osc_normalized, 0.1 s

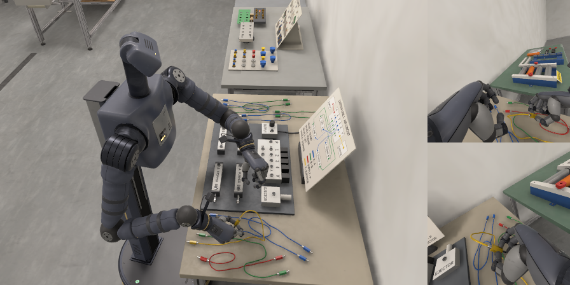R 452 -171 124, 29 75 -60, 84 -50 -22, 2, tips 18 36 106, 18 59 107, 6 45 62, -10 42 56, -22 41 51. L 485 -84 245, 2 -49 -87, -82 49 -29, 11, tips 17 -28 106, 18 -66 108, 6 -44 74, -10 -40 66, -21 -39 60. Base. Camera 649 -961 1250, -24 71 -66, 96 29 -4

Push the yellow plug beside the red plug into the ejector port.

[0.041, 0.091, 0.101, 0.081, -0.080, 0.114, 1.00, 0.000, 0.000, 0.000, 0.000, 0.000, 0.000, 0.000, 0.000, 0.000, 0.000, 0.000, 0.000, 0.000, 0.000, 0.000, 0.000, 0.000, 0.000, 0.000, 0.000, 0.000, 0.76, 0.000, 0.000, 0.000, 0.000, 0.000, 0.000, 0.000, 0.000, 0.000, 0.000, 0.000, 0.000, 0.000, 0.000, 0.000, 0.000, 0.000, 0.000]
